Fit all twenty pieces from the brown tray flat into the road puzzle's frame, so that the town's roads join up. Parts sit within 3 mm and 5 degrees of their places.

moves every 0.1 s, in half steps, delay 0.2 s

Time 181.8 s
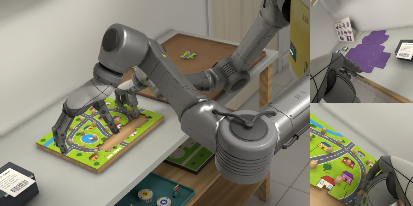C531 R455737622499600502424498565004t517536622i519565624m507547573r489545566e546720645 L446666489501600500594499535104t509510633i525388635m506387635r489387631e527641433

R522466543500490500500m499500505r500499504
R537478567498488501500m499500503
R546490585498488501500m500500502r500500502
R552496596499488498500r500500501
R553498597499488498500e572486576
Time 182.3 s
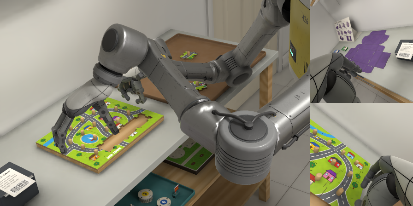C531 R460730632498600501419497559014t516529622i518572624m506547579r489543570e550719653 L446666489501600500594499535104t509510633i525388635m506387635r489387631e527641433

R553498597500488500500e577480576
R553498597500488500500e579476569
R552500596500488500500e580472564
R552500596500488500500
R553498597500490500500
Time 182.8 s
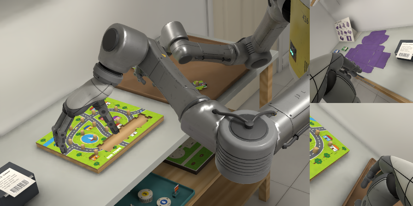C531 R473730656498600501413498550014t516529622i518572624m507547580r489543571e571715673 L446666489501600500594499535104t509510633i525388635m506387635r489387631e527641433

R554498596500490500500
R553498595500488500500
R553498595500488500500
R552498596500488500500
R552498596500490500500
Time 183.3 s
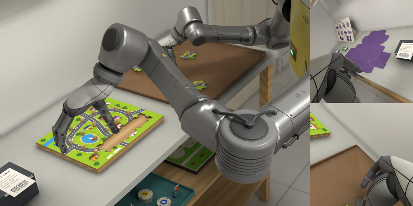C531 R488730685499600500408499539014t516529622i518572624m507547580r489543571e595705687 L446666489501600500594499535104t509510633i525388635m506387635r489387631e527641433

R554498596502490499500
R554498596502488499500
R553498595500488500500
R553498595500490500500
R546502585501490502500
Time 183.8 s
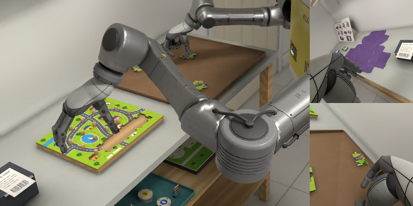C531 R502730712500600500404500528014t516529622i518572624m507547580r489543571e613692696 L446666489501600500594499535104t509510633i525388635m506387635r489387631e527641433

R537508567501490502500
R525514543500492500500
R515520521
R507516507
R503506501502500499500
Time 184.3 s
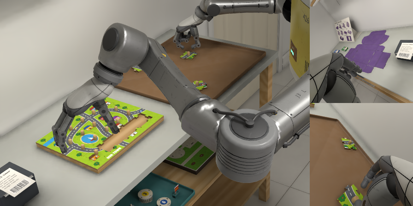C531 R512733730499600499402500519014t516529622i518572624m507547580r489543571e620682699 L446666489501600500594499535104t509510633i525388635m506387635r489387631e527641433

hold
hold
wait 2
R502496496
hold
hold
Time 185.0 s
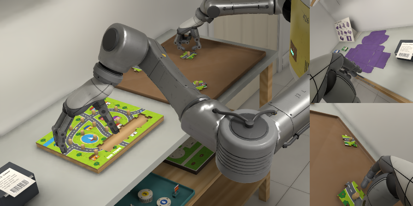C531 R512735731500600500402500519014t516529622i518572624m507547580r489543571e620682699 L446666489501600500594499535104t509510633i525388635m506387635r489387631e527641433

hold
R500508500t501504500i501496500
R500518500t501505500i501495500
R502518499t501505500i501495500
R503514498t501505500i500495500
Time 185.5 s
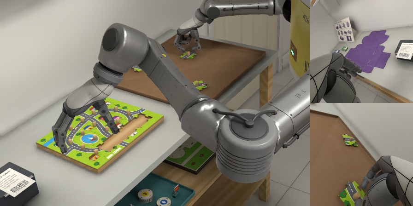C531 R512736731500600500402500519011t516531622i518570624m507547580r489543571e620682699 L446666489501600500594499535104t509510633i525388635m506387635r489387631e527641433

R503508498t501505500i500495500
Rt501505500i500495500
Rt501505500i501495500
Rt500502499i500498499
Rt500503499i500497498m500500498r500500498
R502496499m500500497r500500497
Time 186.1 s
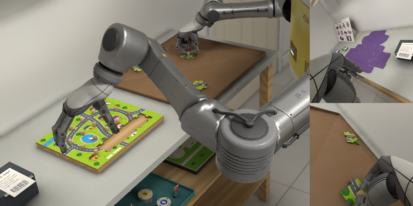C531 R512739731500600500402500519001t518538623i519563625m507547580r489543571e620684698 L446666489501600500594499535104t509510633i525388635m506387635r489387631e527641433

R502484499t501504499i501496498m500500496r500500497
R501468497m500500497r500500497
R498458489500502500500
R490454475m500500498r500501498
R475464447501502502500
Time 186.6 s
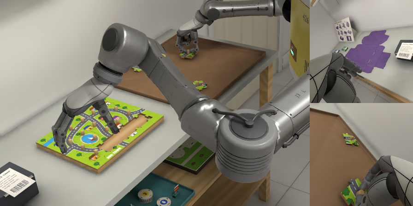C531 R512736731500600500402500519000t518539623i519563624m507547576r489543568e620683699 L446666489501600500594499535104t509510633i525388635m506387635r489387631e527641433

R463478419
R457488406500502500500
R457494403
R458498405
R458498405498502501500
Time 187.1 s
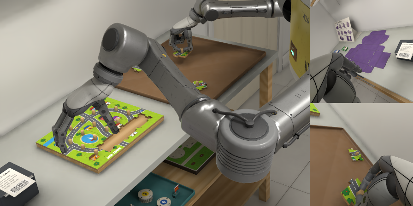C531 R504728715499600500402499521000t518539623i519563624m507547574r489544566e616686698 L446666489501600500594499535104t509510633i525388635m506387635r489387631e527641433

R456498404
R456498404
R456496404500502500500
R458496405
R458498405
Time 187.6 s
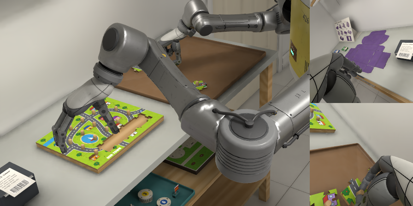C531 R492729689499600500403499523000t518539623i519563624m507547574r489544566e603696694 L446666489501600500594499535104t509510633i525388635m506387635r489387631e527641433

R458498405498502501500
R457498406
R457496406
R457496406500502500500
R457498403
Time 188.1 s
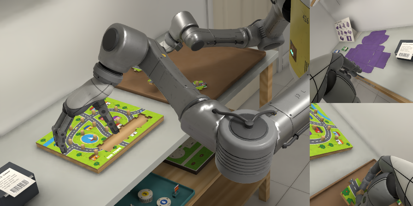C531 R479729663499600500403499525000t518539623i519563624m507547574r489544566e584706686 L446666489501600500594499535104t509510633i525388635m506387635r489387631e527641433

R458498405
R457496406501502502500
R457498406
R457498403
R458498405498502501500
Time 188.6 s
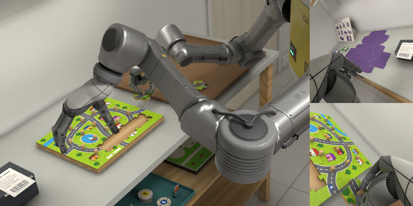C531 R467728637499600501404499527000t518539623i519563624m507547574r489544566e562713672 L446666489501600500594499535104t509510633i525388635m506387635r489387631e527641433

R457496406
R457496406
R458498408501502502500
R458498408e438490428
R458498408e442484431
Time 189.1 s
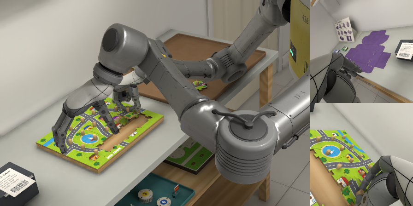C531 R456728613499600500404499528000t518539623i519563624m507547574r489544566e544716652 L446666489501600500594499535104t509510633i525388635m506387635r489387631e527641433

R458500408498502501500e446484425
R460502411e453482425
R472512434e471488444
R483518461499502503500e486494466
R494520485
